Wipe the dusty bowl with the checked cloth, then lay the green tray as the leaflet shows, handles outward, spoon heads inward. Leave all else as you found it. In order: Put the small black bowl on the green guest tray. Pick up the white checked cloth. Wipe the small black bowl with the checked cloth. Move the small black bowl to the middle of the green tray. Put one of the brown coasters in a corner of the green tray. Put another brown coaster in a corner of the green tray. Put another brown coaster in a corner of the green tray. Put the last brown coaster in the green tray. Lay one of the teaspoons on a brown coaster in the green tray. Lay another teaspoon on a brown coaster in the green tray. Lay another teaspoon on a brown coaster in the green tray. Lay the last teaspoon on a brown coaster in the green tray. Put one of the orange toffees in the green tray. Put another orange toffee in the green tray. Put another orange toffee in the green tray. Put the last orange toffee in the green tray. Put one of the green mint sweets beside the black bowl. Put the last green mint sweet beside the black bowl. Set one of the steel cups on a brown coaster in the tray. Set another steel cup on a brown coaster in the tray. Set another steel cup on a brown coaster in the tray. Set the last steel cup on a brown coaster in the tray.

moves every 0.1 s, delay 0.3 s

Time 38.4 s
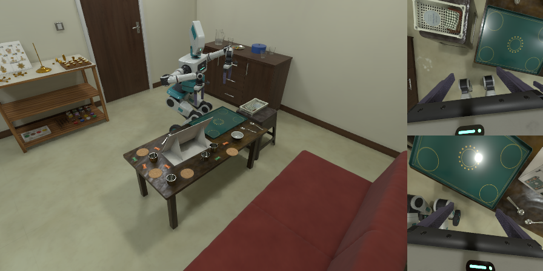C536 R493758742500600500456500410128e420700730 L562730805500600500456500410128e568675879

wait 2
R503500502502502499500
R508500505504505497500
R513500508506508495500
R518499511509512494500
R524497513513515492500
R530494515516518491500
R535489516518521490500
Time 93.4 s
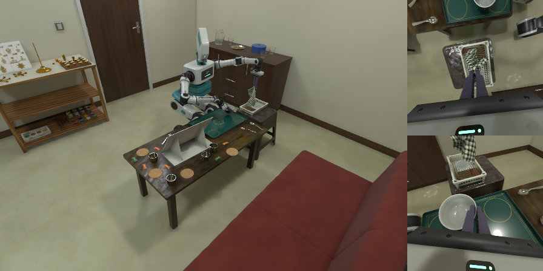C536 R579793762560566545547516413007e464737718 L636746805501600500431500573006e601698868

R506503510500473499500
R505504510499474499500
R504504511499474500500
R503503511500474500500
R503504511500474500500
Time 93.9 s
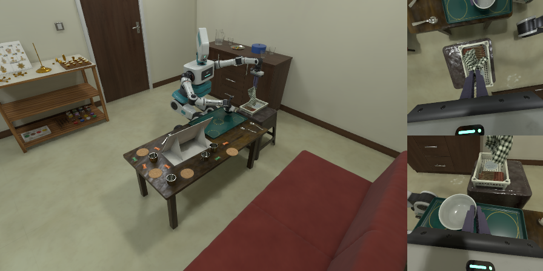C536 R582795767534566567581516443007e484742723 L636746805500600500431500573006e600698868

R501503509499477500500
R500503507499482500500
R500503503499489500500
R500504501
R500505500
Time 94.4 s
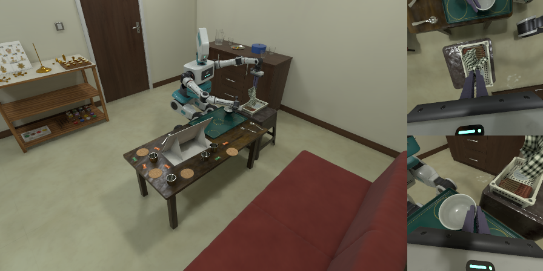C536 R583796772501566575598516485007e510741739 L636746805500600500431500573006e601698868

R500504500500500500500
R500502500
hold
R500502500500499500533
hold
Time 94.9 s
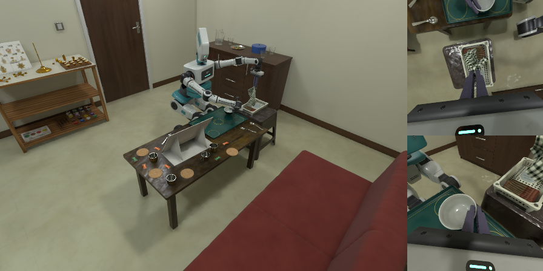C536 R583798773498566575598516489007e513741742 L636746805500600500431500573006e600698868

hold
hold
hold
hold
R500500498500504500500
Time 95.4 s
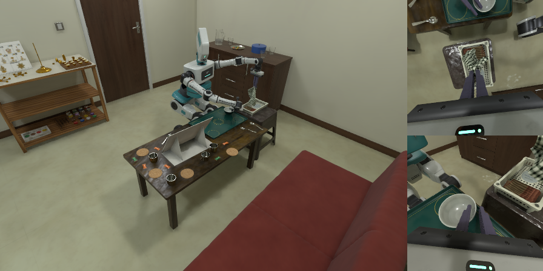C536 R583798773497566575598516490040e514741743 L636746805500600500431500573006e601698868

R500500496500509500500e480501480
R500500493500515500500
R500500491500522500500
R499500489500526500500
R497499489501527500500
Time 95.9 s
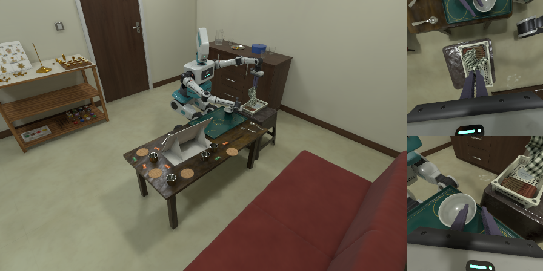C536 R583799771510567574595516472040e506742735 L636746805500600500431500573006e601698868

R496499490501527499500e451499477
R495500490500526499500
R494500491500526500500
R493500492501527500500
R492500493501526500500
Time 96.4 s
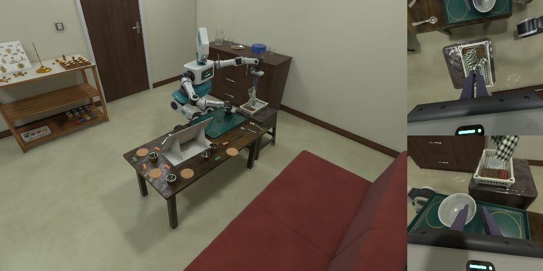C536 R581798765543567561572515433040e478743722 L636746805500600500431500573006e601698868

R492500494501523500500
R493500495501522500500
R492500497500521500500
R492499498500520500500e486510502
R492500497501522501500e486526506
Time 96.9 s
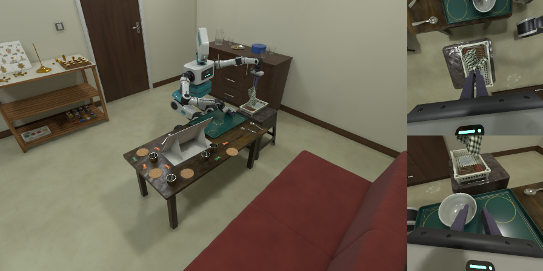C536 R577799761566566535534515407040e462737718 L636746805500600500431500573006e601698868

R491501495500525501500e490530508
R491500496500527500500e498528509
R491499498500528499500e506527510
R490500499500528499500
R490500500500527500500
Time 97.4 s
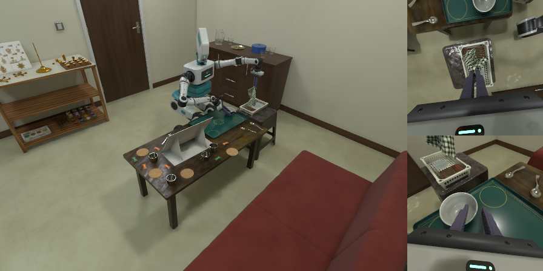C536 R571799760574567500485516402040e457748721 L636746805500600500431500573006e600698868

R490500502499527500500
R490500503499527500500
R491500504500524500500
R493501504500519500500
R495501503499512501500e520509514
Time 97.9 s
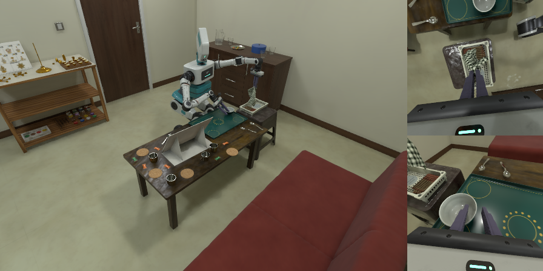C536 R566798761567566466443516419040e469764730 L636746805500600500431500573006e601698868

Re511501505
R500500500500501500460
hold
hold
hold
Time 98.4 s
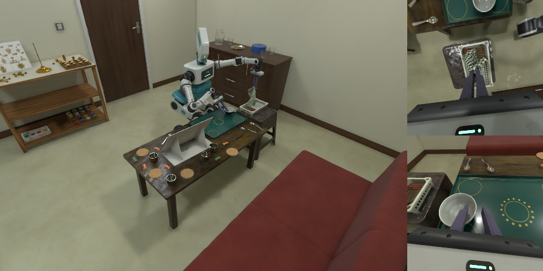C536 R564798762559566454428516432040e478769736 L636746805500600500431500573006e601698868

hold
hold
hold
hold
R501499500500499500500
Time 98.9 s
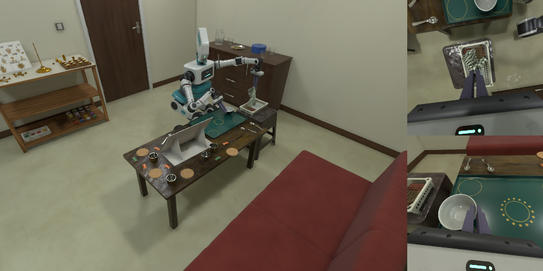C536 R564798762559566454429516432008e478769736 L636746805500600500431500573006e601698868

R501495500500498500500
R502492499499495500500
R504493498500491500500
R506494496500486500500
R508491496500479500500
R509490497500475500500
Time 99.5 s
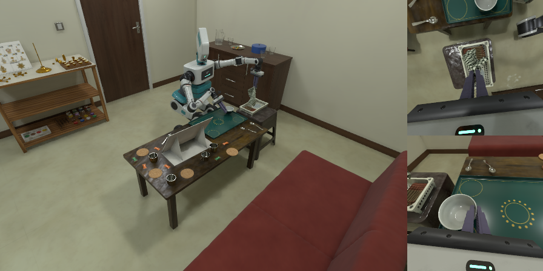C536 R565796762561566457433515428008e476767733 L636746805500600500431500573006e601698868

R510490498501474500500e468467478
R509490498501477499500e475470484
R507491499500483499500e483478489
R504495499500490499500
R502498499500496500500
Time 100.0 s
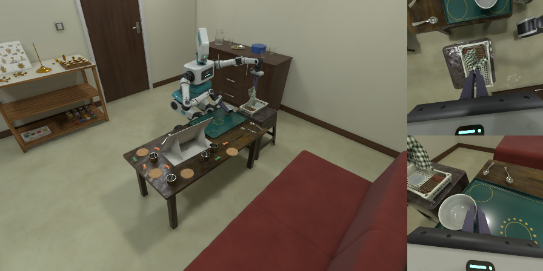C536 R569792760573567486468515407008e460752722 L636746805500600500431500573006e601698868

hold
hold
hold
L475494487498498502500
L451489474497496503500
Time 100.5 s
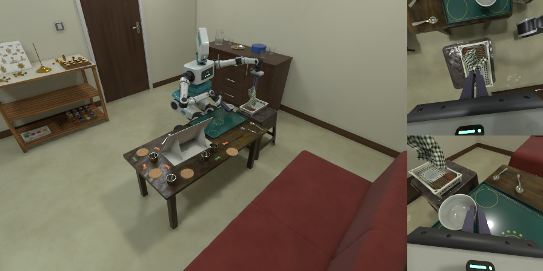C536 R571790760575566495480515403008e458749721 L636746805500600500431500573006e601698868

L442488470497496503500e496493496
L442490470496495504500e495492494
L441492470496495505500
L441493469496496505500
L441495469496496504500
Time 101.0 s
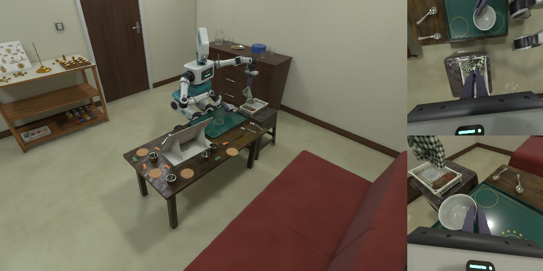C536 R571790760575566495480515403008e458749721 L613741793496600495427501568006e599696867

L442497470495495504500e492496483
L446502472495495504500e493498485
L453508475496496504500e494502486
L466519482497498503500
L480529489
